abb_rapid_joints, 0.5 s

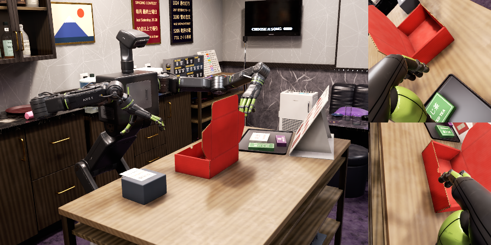R joints 92 78 -78 124 108 -66 -16, 371 -234 153, 0 -1 -100, 47 88 -1, 96, tips 15 -36 106, 21 129 107, 4 130 108, -12 131 104, -31 125 83. L joints 82 44 -55 58 105 -101 -69, 547 299 169, 1 0 -100, -4 100 0, 96, tips 15 12 123, 21 -106 124, 4 -106 125, -12 -107 122, -28 -104 102. Torso joints 347. Base. Camera 1537 -1261 592, -65 72 -25, 75 67 -3
T_ROB_R: MoveAbsJ [92.1,78.3,-78.5,124.3,107.8,-65.7,-16.4], vmax, fine, tool0;
T_ROB_R: g_MoveTo 96.0;
T_ROB_R: Set_thumb [15.2,-36.3,106.4];
T_ROB_R: Set_index [20.8,129.4,106.9];
T_ROB_R: Set_middle [3.7,130.2,108.2];
T_ROB_R: Set_ring [-12.2,130.6,104.0];
T_ROB_R: Set_little [-30.8,125.2,83.0];
T_ROB_L: MoveAbsJ [82.4,43.8,-55.2,57.9,105.4,-100.6,-69.3], vmax, fine, tool0;
T_ROB_L: g_MoveTo 96.0;
T_ROB_L: Set_thumb [15.5,12.1,123.1];
T_ROB_L: Set_index [20.9,-105.6,124.2];
T_ROB_L: Set_middle [3.5,-106.2,125.0];
T_ROB_L: Set_ring [-12.3,-106.6,121.6];
T_ROB_L: Set_little [-28.4,-104.2,102.4];
Set_torso [347.5];
Set_base [0.0,0.0,0.0];

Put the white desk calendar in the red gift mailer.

T_ROB_R: Set_thumb [14.2,-36.6,105.7];
T_ROB_R: Set_index [20.7,129.4,107.0];
T_ROB_R: Set_middle [3.6,130.3,108.1];
T_ROB_R: Set_ring [-12.1,130.6,103.9];
T_ROB_R: Set_little [-30.7,125.3,82.8];
T_ROB_L: MoveAbsJ [78.8,49.1,-53.9,65.2,103.5,-92.9,-57.9], vmax, fine, tool0;
T_ROB_L: Set_index [20.9,-105.0,124.6];
T_ROB_L: Set_middle [3.6,-106.3,125.0];
T_ROB_L: Set_ring [-12.2,-106.8,121.5];
T_ROB_L: Set_little [-28.8,-104.0,102.4];
Set_base [0.0,0.2,0.0];
